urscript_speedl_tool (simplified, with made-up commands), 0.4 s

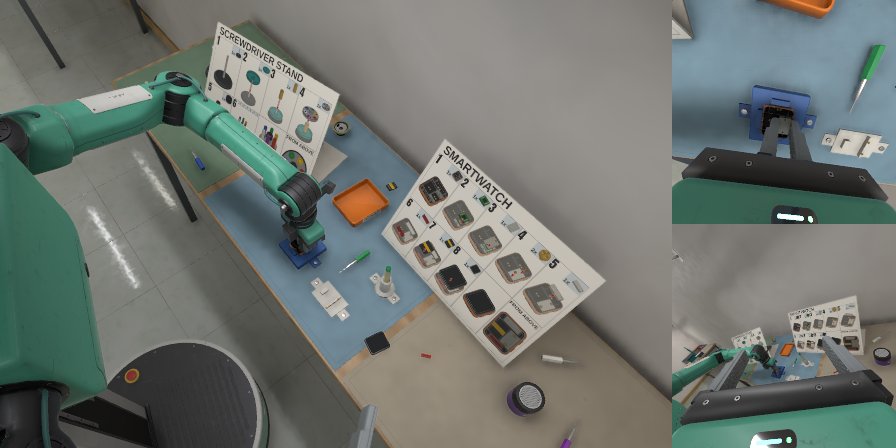R 89 537 57, 26 21 94, 87 37 -32, 110. L -72 981 543, 0 100 0, 62 0 -78, 16. Base. Camera 1021, 0 85 52, 100 -1 0

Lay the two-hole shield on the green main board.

right: speedl(in_tool([0.000, 0.000, 0.000, 0.00, 0.00, 0.00]), a=5)
right: rq_move(0)
left: speedl(in_tool([0.000, 0.001, 0.001, 0.00, 0.00, 0.00]), a=5)
left: rq_move(183)
set_base([0.000, 0.000, 0.000])
